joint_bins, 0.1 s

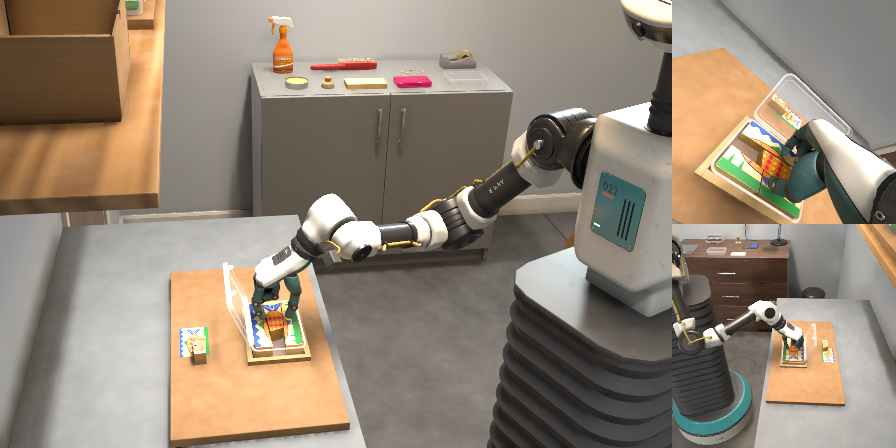R joints 2 39 110 19 -75 32, 453 -431 68, 0 -3 -100, 94 -34 1, 22, tips 16 20 125, 15 71 125, 7 44 67, -10 41 59, -22 40 54. Torso joints 395. Base. Camera 1057 676 952, -49 -73 -48, -84 54 4

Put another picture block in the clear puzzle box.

135 126 132 124 115 124 38 128 131 128 128 125 128 128 128 126 128 128 127 128 128 127 128 128 128 128
